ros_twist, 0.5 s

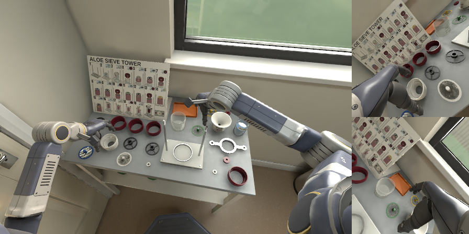R 532 -156 160, 0 -1 -100, 100 8 0, 92, tips 15 -7 124, 24 100 125, 6 101 125, -10 40 66, -21 39 60. L 478 268 96, -1 0 -100, -93 38 1, 92, tips 15 7 125, 24 -100 125, 6 -100 125, -10 -40 66, -22 -39 59. Base. Head -5 52. Camera 109 -6 683, 62 -6 -79, -9 -100 0

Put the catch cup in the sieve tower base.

right_twist: {linear: {x: 0.054, y: 0.099, z: -0.058}, angular: {x: 0.01, y: 0.00, z: 0.69}}
right_gripper: {position: 0.092}
right_thumb: {thumb_x: 0.000, thumb_y: 0.000, thumb_z: 0.000}
right_index: {index_x: 0.000, index_y: 0.000, index_z: 0.000}
right_middle: {middle_x: 0.000, middle_y: 0.000, middle_z: 0.000}
right_ring: {ring_x: 0.000, ring_y: 0.000, ring_z: 0.000}
right_little: {little_x: 0.000, little_y: 0.000, little_z: 0.000}
left_twist: {linear: {x: 0.043, y: 0.013, z: -0.061}, angular: {x: 0.01, y: 0.00, z: -0.08}}
left_gripper: {position: 0.092}
left_thumb: {thumb_x: 0.000, thumb_y: 0.000, thumb_z: 0.000}
left_index: {index_x: 0.000, index_y: 0.000, index_z: 0.000}
left_middle: {middle_x: 0.000, middle_y: 0.000, middle_z: 0.000}
left_ring: {ring_x: 0.000, ring_y: 0.000, ring_z: 0.000}
left_little: {little_x: 0.000, little_y: 0.000, little_z: 0.000}
cmd_vel: {linear: {x: 0.000, y: 0.000}, angular: {z: 0.000}}
head: {pan: 0.00, tilt: 0.00}
